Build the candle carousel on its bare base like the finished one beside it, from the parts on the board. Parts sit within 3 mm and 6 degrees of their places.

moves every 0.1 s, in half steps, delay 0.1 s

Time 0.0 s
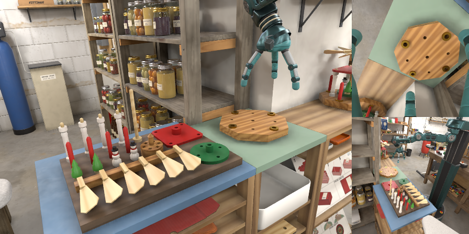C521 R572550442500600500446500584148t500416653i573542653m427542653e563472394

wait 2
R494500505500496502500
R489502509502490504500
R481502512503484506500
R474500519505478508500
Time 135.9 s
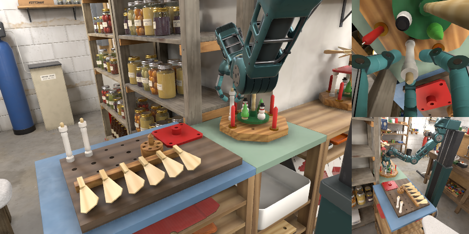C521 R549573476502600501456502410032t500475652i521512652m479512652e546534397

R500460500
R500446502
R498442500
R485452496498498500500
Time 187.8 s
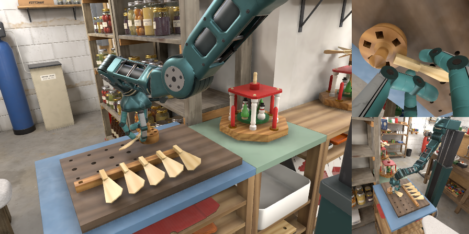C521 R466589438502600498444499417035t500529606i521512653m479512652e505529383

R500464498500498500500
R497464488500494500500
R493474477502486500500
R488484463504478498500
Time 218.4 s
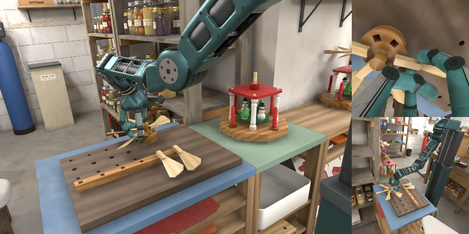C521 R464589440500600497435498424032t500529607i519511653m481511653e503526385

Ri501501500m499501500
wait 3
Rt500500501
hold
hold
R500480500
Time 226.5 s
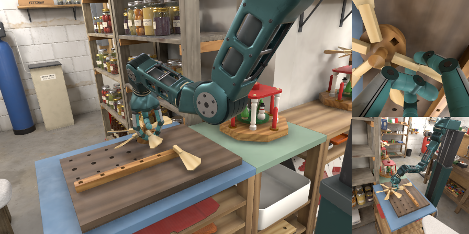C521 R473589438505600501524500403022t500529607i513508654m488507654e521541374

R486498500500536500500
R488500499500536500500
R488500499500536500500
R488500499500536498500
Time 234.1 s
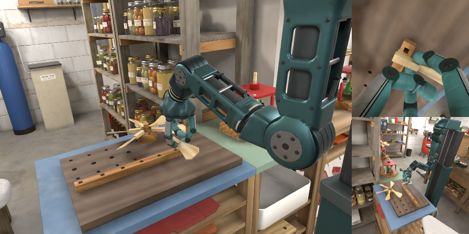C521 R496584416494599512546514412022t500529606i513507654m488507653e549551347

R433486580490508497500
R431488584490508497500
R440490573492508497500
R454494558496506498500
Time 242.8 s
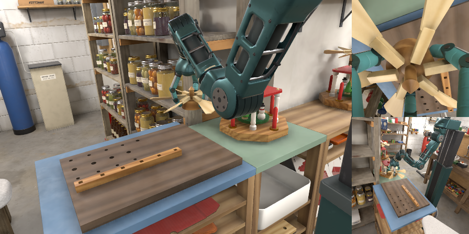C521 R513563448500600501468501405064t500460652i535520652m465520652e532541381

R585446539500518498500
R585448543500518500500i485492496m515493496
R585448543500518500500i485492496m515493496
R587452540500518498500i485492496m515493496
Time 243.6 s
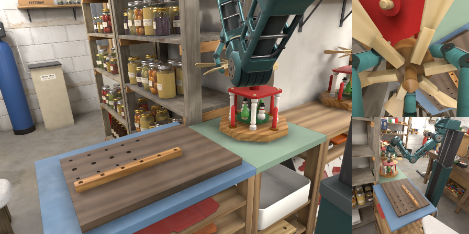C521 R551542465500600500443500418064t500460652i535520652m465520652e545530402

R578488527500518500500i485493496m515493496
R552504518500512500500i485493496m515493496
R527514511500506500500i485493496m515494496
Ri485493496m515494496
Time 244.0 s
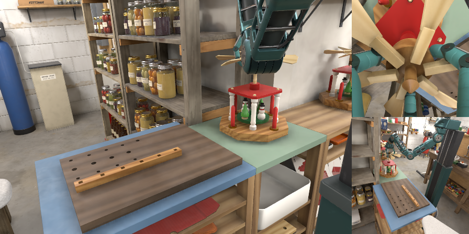C521 R567540471500600499433499426064t500460652i535520652m465520652e553525408

R500502500i485493496m515494496
Rt500512497i485493496m515494496
Ri485493496m515494496
R500502500i485493496m515494496
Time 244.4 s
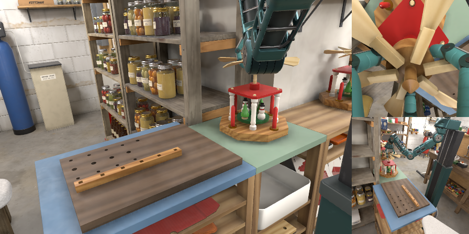C521 R568542471500600499432499427064t500460652i535520652m465520652e553525407

R500512500502502500500i485493496m515494496
R500524498i485493496m515494496
R500528498502500500500i485493496m515494496
R500528500i485493496m515494496
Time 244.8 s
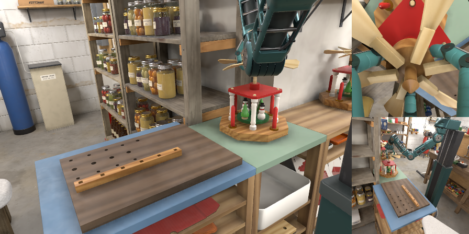C521 R568544471500600500431500427064t500460652i535520652m465520652e553527406

R500526500i485493496m516494496
R500522500i485493496m516494496
R500514500i485493496m516494496
Ri484493496m516494496
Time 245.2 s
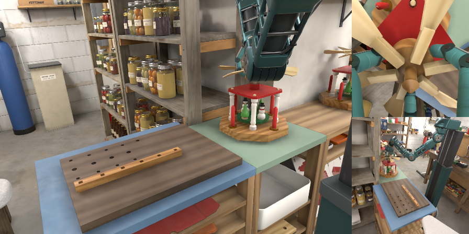C521 R568550471500600501432500427064t500460652i535520652m465520652e553529403

Ri484494496m516495496
Ri485494496m516495496
Rt500509498i488495497m512496497
Rt500503499i496498499m504499499
Rt500499500i501500500m499500500
Rt500499500m499501500
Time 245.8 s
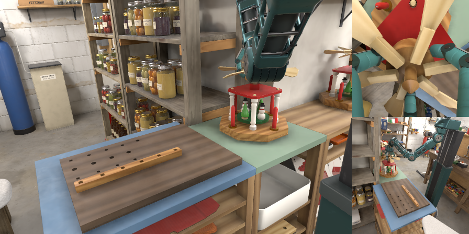C521 R569550471500600501432501427065t500460652i536521652m465520652e553529403

Rt500498500i501501500m499501500
Rt500498500i502501500m498501500
Rt500494500i505503500m495503500
Rt500489500i510506500m490506500
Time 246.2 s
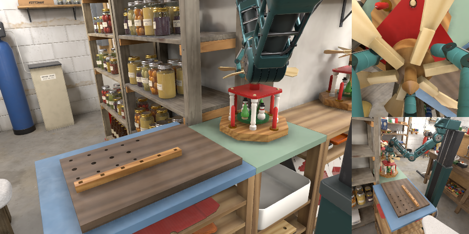C521 R568551471500600501432500427070t500457652i538522652m463521652e553529403

hold
hold
hold
hold
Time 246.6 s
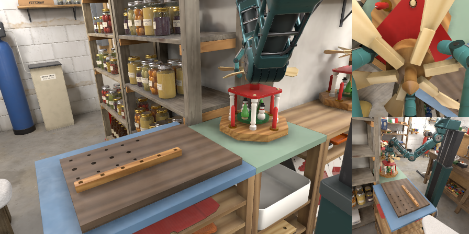C521 R568551471500600501432500427091t500447652i547527652m454527652e553529403

R500496500
R500480500
R500462500
R500448500
R498444498
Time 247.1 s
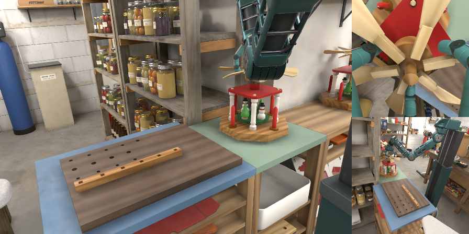C521 R569547471500600501432500427091t500446652i547527652m453527652e553528405

R486454498500494500500
R469468495500488500500
R446484486498478500500
R427494476500470500500
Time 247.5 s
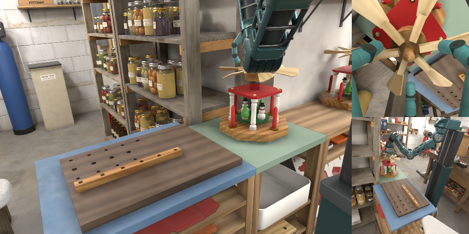C521 R565537471500600501435501424091t500446652i547527652m453527652e552524408

R414502465500466500500
R407506458498464500500
R405506456498462500500
R406508456498462500500
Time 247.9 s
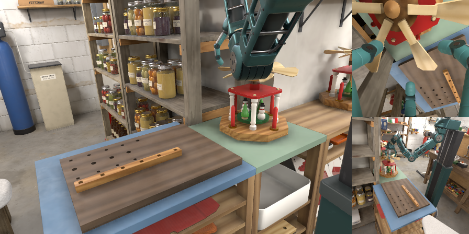C521 R548537464500600501455501411091t500446652i547527652m453527652e544528404

R406512456498462500500
R406514456500462500500
R411514458500464502500
R417514463498468502500
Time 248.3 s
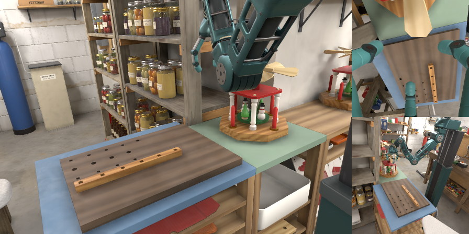C521 R528539454501600501482501402091t500446652i547527652m453527652e535533397

R435510473498478500500
R456506483500488500500
R479502492
R494500497
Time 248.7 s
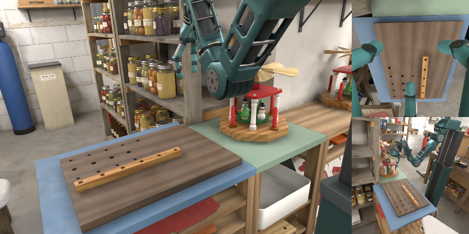C521 R513541448501600500500500400091t500446652i547527652m453527652e529535392

hold
hold
hold
hold
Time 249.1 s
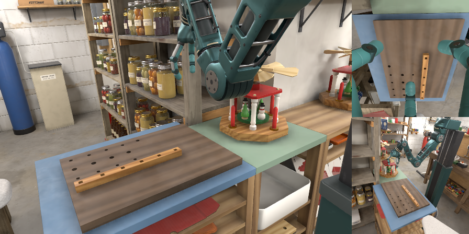C521 R512541447500600500500500400091t500446652i547527652m453527652e529535392

hold
hold
hold
hold
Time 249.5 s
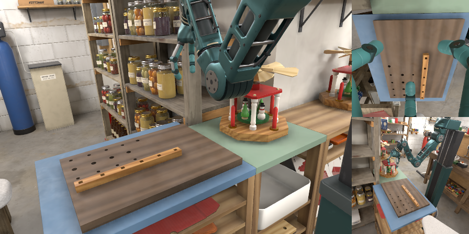C521 R512541447500600500500500400091t500446652i547527652m453527652e529535392

hold
hold
hold
hold
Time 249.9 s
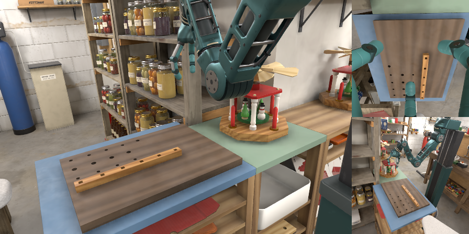C521 R512541447500600500500500400091t500446652i547527652m453527652e529535392

done
